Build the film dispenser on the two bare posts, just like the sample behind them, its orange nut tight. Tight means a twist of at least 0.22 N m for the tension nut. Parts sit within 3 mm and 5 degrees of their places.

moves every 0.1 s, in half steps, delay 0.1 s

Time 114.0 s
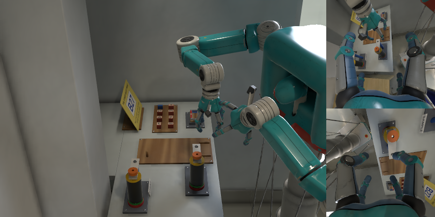C531 R536708567500600500444499583072t500458623i542500623m500542623r457500623e523662637 L551677523479562575584472546126t500573623i573500623m500427623r427500623e605677435

hold
hold
hold
hold
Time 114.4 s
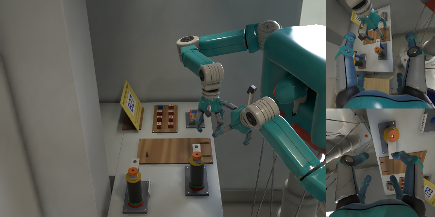C531 R536708567500600500444499583072t500458623i542500623m500542623r457500623e523662637 L551677523479562575584472546126t500573623i573500623m500427623r427500623e605677435

done
